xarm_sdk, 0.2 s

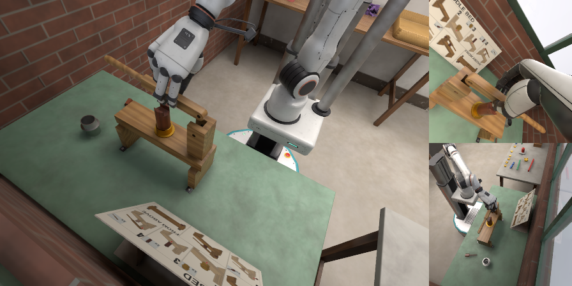R 487 -276 346, 3 -24 -97, 100 1 3, 19, tips 22 45 176, 34 85 178, 9 86 178, -14 61 80, -31 60 72. Base. Camera 850 11 757, -56 -22 -80, -49 86 11
arm.set_servo_cartesian([487.2, -276.1, 346.2, 178.0, 13.7, 90.0])
arm.set_gripper_position(118)
arm.move_thumb(21.6, 45.2, 176.0)
arm.move_index(33.7, 85.3, 177.7)
arm.move_middle(8.9, 85.6, 177.7)
arm.move_ring(-14.1, 60.5, 79.8)
arm.move_little(-31.3, 59.9, 72.4)
base.move(0.0, 0.0, 0.0)

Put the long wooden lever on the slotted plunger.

arm.set_servo_cartesian([487.9, -276.0, 345.1, 178.0, 13.7, 90.0])
arm.set_gripper_position(25)
arm.move_thumb(24.7, 72.0, 166.3)
arm.move_index(31.3, 70.9, 172.8)
arm.move_middle(8.3, 72.6, 171.7)
arm.move_ring(-14.3, 60.9, 79.7)
arm.move_little(-30.8, 59.9, 72.3)
